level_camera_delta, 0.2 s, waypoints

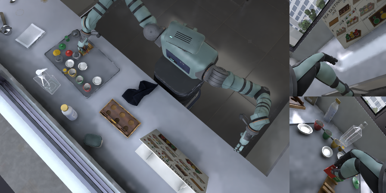R -370 1393 826, 3 100 1, -70 2 -71, 0, tips 13 33 104, 18 43 105, 3 44 105. L 548 1334 211, -1 100 0, 39 0 92, 81, tips 13 10 103, 18 -89 104, 3 -89 105. Base. Camera 1479, 2 94 34, 100 -2 0

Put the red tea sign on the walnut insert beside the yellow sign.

R515496449499500503500t502512496i499492497m500497498 L500500499500500500500 B500501500
